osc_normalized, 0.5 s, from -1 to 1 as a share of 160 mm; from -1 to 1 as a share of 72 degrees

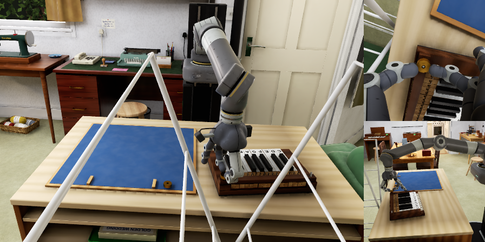R 823 47 69, 0 0 -100, -95 -31 0, 17, tips 0 -23 158, 30 95 177, 0 18 160, -30 106 171. Base. Camera 1553 -66 570, -91 -3 -42, -4 100 3

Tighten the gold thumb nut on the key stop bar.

[0.000, 0.000, 0.003, 0.000, 0.000, 0.000, 0.67, 0.000, -0.021, 0.003, 0.000, 0.090, -0.048, 0.000, 0.033, 0.006, 0.000, 0.051, -0.037, 0.000, 0.000, 0.000]
